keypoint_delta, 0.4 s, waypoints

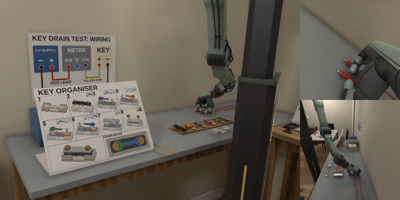R 343 459 1633, -6 99 9, -56 -11 82, 9, tips 22 36 129, 23 76 131, 8 52 89, -13 49 80. Base. Camera 1265, 1 23 97, 100 -3 0

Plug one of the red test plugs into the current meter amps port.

R500507500502501497497500504t500500500i500500500m500500500r500500499 B500500500
